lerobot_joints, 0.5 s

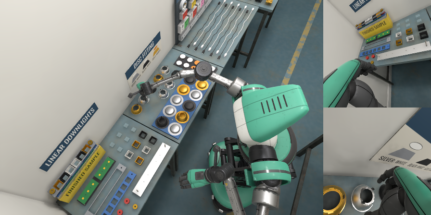R joints 121 33 -115 58 73 -81 89, 713 -359 73, -1 0 -100, 45 -89 -1, 49, tips 15 3 125, 15 90 125, 6 44 74, -10 40 66, -21 39 60. L joints 107 73 -49 135 88 -101 59, 413 219 237, 0 0 -100, -100 0 0, 96, tips 15 12 123, 21 -106 124, 4 -106 125, -13 -107 122, -28 -104 102. Torso joints 139. Base. Camera 488 451 1318, 7 -49 -87, -100 -2 -7
{"right_j1.pos": 120.6, "right_j2.pos": 33.5, "right_j3.pos": -115.0, "right_j4.pos": 57.8, "right_j5.pos": 72.6, "right_j6.pos": -81.4, "right_j7.pos": 88.8, "right_grip.pos": 51, "right_thumb_x.pos": 15.1, "right_thumb_y.pos": 3.0, "right_thumb_z.pos": 124.7, "right_index_x.pos": 14.8, "right_index_y.pos": 90.3, "right_index_z.pos": 125.4, "right_middle_x.pos": 6.4, "right_middle_y.pos": 43.5, "right_middle_z.pos": 74.2, "right_ring_x.pos": -10.2, "right_ring_y.pos": 40.5, "right_ring_z.pos": 65.8, "right_little_x.pos": -21.5, "right_little_y.pos": 39.2, "right_little_z.pos": 59.6, "left_j1.pos": 107.2, "left_j2.pos": 73.0, "left_j3.pos": -49.4, "left_j4.pos": 135.3, "left_j5.pos": 87.7, "left_j6.pos": -101.4, "left_j7.pos": 58.6, "left_grip.pos": 100, "left_thumb_x.pos": 15.1, "left_thumb_y.pos": 12.0, "left_thumb_z.pos": 123.1, "left_index_x.pos": 21.1, "left_index_y.pos": -105.7, "left_index_z.pos": 124.2, "left_middle_x.pos": 4.0, "left_middle_y.pos": -106.2, "left_middle_z.pos": 125.3, "left_ring_x.pos": -12.5, "left_ring_y.pos": -106.9, "left_ring_z.pos": 121.5, "left_little_x.pos": -28.1, "left_little_y.pos": -104.4, "left_little_z.pos": 102.2, "t1.pos": 138.8, "forward.pos": 0.0, "left.pos": 0.0, "turn_left.pos": 0.0}

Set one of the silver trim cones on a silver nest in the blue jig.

{"right_j1.pos": 118.8, "right_j2.pos": 33.1, "right_j3.pos": -115.2, "right_j4.pos": 56.3, "right_j5.pos": 71.9, "right_j6.pos": -79.2, "right_j7.pos": 89.0, "right_grip.pos": 51, "right_thumb_x.pos": 15.0, "right_thumb_y.pos": 3.2, "right_thumb_z.pos": 124.7, "right_index_x.pos": 14.8, "right_index_y.pos": 90.1, "right_index_z.pos": 125.4, "right_middle_x.pos": 6.4, "right_middle_y.pos": 43.5, "right_middle_z.pos": 74.1, "right_ring_x.pos": -10.2, "right_ring_y.pos": 40.4, "right_ring_z.pos": 65.9, "right_little_x.pos": -21.2, "right_little_y.pos": 39.3, "right_little_z.pos": 59.7, "left_j1.pos": 107.2, "left_j2.pos": 73.0, "left_j3.pos": -49.5, "left_j4.pos": 135.3, "left_j5.pos": 87.7, "left_j6.pos": -101.4, "left_j7.pos": 58.5, "left_grip.pos": 100, "left_thumb_x.pos": 15.1, "left_thumb_y.pos": 12.0, "left_thumb_z.pos": 123.1, "left_index_x.pos": 21.1, "left_index_y.pos": -105.7, "left_index_z.pos": 124.2, "left_middle_x.pos": 4.0, "left_middle_y.pos": -106.2, "left_middle_z.pos": 125.3, "left_ring_x.pos": -12.5, "left_ring_y.pos": -106.9, "left_ring_z.pos": 121.5, "left_little_x.pos": -28.1, "left_little_y.pos": -104.4, "left_little_z.pos": 102.2, "t1.pos": 138.9, "forward.pos": 0.0, "left.pos": 0.0, "turn_left.pos": 0.0}
